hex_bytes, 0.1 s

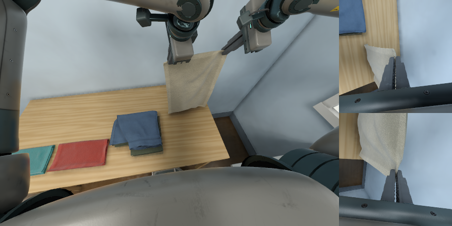R 234 258 472, -12 80 58, -17 -59 79, 4. L 5 256 405, -13 83 55, -19 -56 80, 3. Base. Head -9 57. Camera 1524, 0 84 54, 100 0 0

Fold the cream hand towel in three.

7F885279C7B37EC807FCB7FF8787B47B2803804F46800800800800800
